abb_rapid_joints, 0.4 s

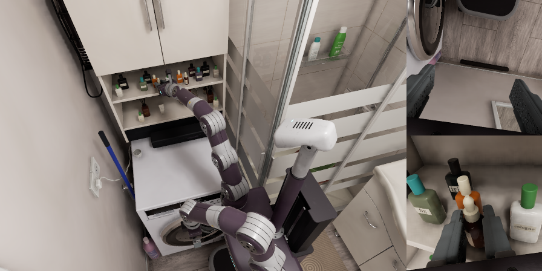R joints 71 31 -12 84 -137 -6 -44, 292 -799 1235, 39 -87 -30, -91 -40 0, 24. L joints -48 13 -4 119 0 53 48, 281 -56 999, 0 0 -100, 0 100 0, 94. Torso joints 630. Camera 293 330 2062, -13 -64 -76, -97 24 -4
T_ROB_R: MoveAbsJ [70.6,31.1,-12.2,83.7,-137.1,-6.3,-44.0], vmax, fine, tool0;
T_ROB_R: g_MoveTo 24.1;
T_ROB_L: MoveAbsJ [-47.8,12.5,-4.0,119.0,0.0,52.5,47.7], vmax, fine, tool0;
T_ROB_L: g_MoveTo 94.0;
Set_torso [630.3];

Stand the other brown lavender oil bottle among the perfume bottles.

T_ROB_R: MoveAbsJ [70.7,31.1,-11.9,83.9,-132.5,-6.4,-48.8], vmax, fine, tool0;
T_ROB_R: g_MoveTo 38.1;
